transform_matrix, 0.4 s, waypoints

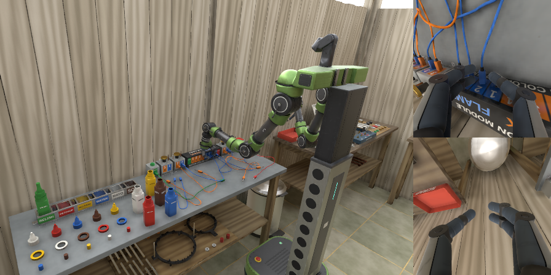R 483 -461 270, 43 -11 -90, 19 98 -3, 23, tips 0 -21 146, 12 19 147, -12 19 147. L 626 233 59, 3 -47 -88, 13 87 -47, 23, tips 0 21 145, 12 -19 146, -12 -19 146. Base. Camera -673 1376 902, 71 -60 -38, -63 -78 5
right matrix: -0.884 0.194 0.425 0.483 0.164 0.981 -0.108 -0.461 -0.438 -0.026 -0.899 0.270; gripper: 0.023; thumb: 0.000 -0.021 0.146; index: 0.012 0.019 0.147; middle: -0.012 0.019 0.147
left matrix: -0.990 0.134 0.034 0.626 0.102 0.875 -0.474 0.233 -0.093 -0.466 -0.880 0.059; gripper: 0.023; thumb: 0.000 0.021 0.145; index: 0.012 -0.019 0.146; middle: -0.012 -0.019 0.146
base: 0.000 0.000 0.000

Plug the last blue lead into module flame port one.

right matrix: -0.884 0.194 0.426 0.483 0.164 0.981 -0.108 -0.460 -0.438 -0.026 -0.898 0.270; index: 0.012 0.020 0.147
left matrix: -0.984 0.179 0.023 0.596 0.157 0.909 -0.385 0.313 -0.090 -0.375 -0.922 0.087; thumb: 0.000 0.021 0.146; middle: -0.012 -0.019 0.147
